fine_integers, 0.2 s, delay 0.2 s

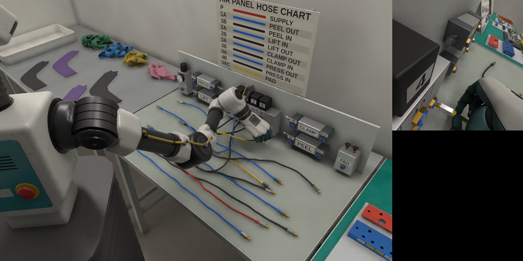R 380 -669 31, 17 -18 -97, -71 -70 1, 0, tips 17 37 107, 19 53 108, 7 46 63, -10 43 55, -22 42 51. Base. Camera -546 -407 854, 78 0 -63, -6 -100 -7
38018,-66885,3146,27845,-11615,3462,0,1734,3706,10664,1901,5257,10771,680,4560,6265,-998,4318,5531,-2191,4210,5063,0,0,0

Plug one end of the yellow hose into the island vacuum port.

39158,-68144,3160,27849,-11608,3472,59,2132,6214,8859,2403,3053,8966,680,4558,6274,-1054,4305,5558,-2213,4203,5104,-14,19,-2
